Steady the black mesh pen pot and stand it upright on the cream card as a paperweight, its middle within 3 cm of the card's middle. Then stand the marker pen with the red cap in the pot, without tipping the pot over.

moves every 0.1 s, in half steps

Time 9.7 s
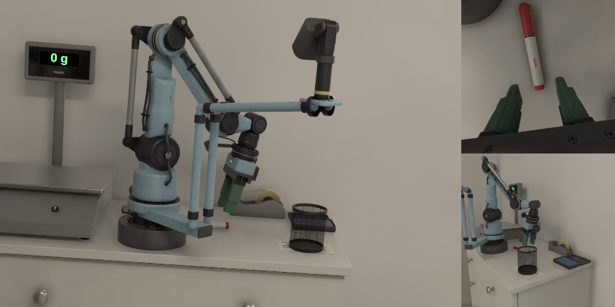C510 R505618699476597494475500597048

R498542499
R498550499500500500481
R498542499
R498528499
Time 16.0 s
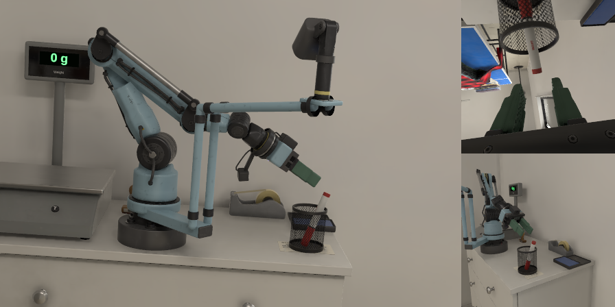C510 R553587671581554522474500597039

R478440494
R484456496
R493476498
hold
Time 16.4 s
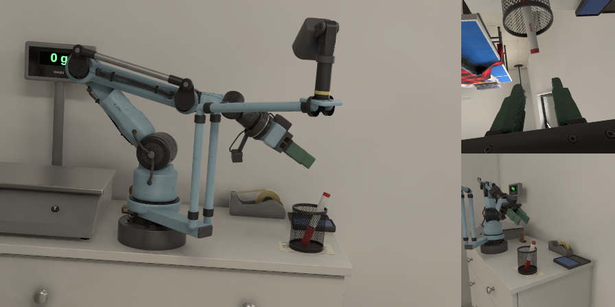C510 R549578670581554522474500597039

hold
R500500500
hold
hold
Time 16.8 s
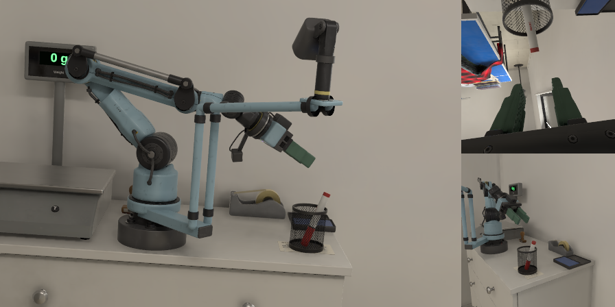C510 R549577670581554522474500597039

hold
hold
hold
hold
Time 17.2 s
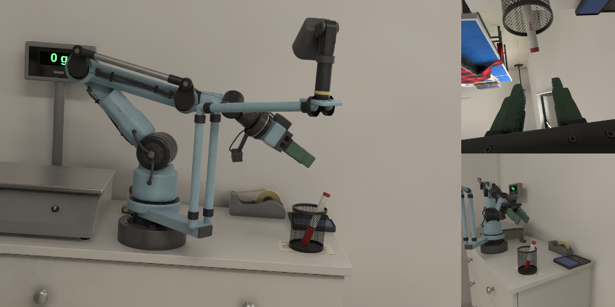C510 R549577670581554522474500597039

done
